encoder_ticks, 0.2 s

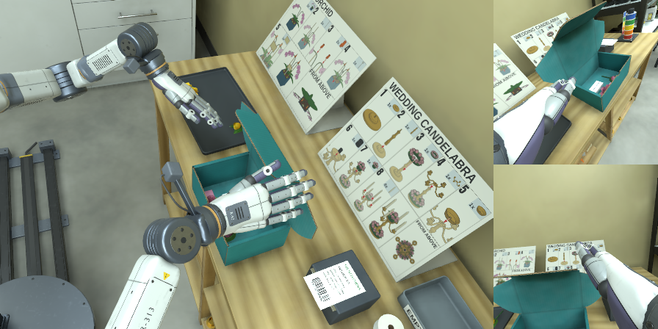R joints 83 38 -72 103 37 -42 96, 664 -12 1084, 36 72 -59, 91 -11 41, 30, tips 56 104 74, 27 143 97, 5 153 102, -18 145 98, -40 123 85. L joints 36 50 -7 113 74 -89 24, 520 271 960, -6 -34 -94, -96 26 -3, 30, tips 55 -104 74, 26 -143 97, 4 -154 102, -17 -145 97, -39 -121 88. Torso joints 593. Base. Camera 513 -462 1718, 17 61 -77, 98 -13 11
2998,2481,1223,3218,2469,1571,3143,30,56,104,74,27,143,97,5,153,102,-18,145,98,-40,123,85,2457,2615,1967,3332,2888,1031,2316,30,55,-104,74,26,-143,97,4,-154,102,-17,-145,97,-39,-121,88,593,0,0,2048

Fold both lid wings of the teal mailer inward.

2969,2481,1253,3172,2514,1615,3174,30,56,104,74,27,143,97,5,153,102,-18,145,98,-40,123,85,2452,2618,1978,3358,2865,1016,2442,30,56,-103,74,26,-143,97,4,-154,101,-17,-145,97,-40,-120,88,594,0,0,2048
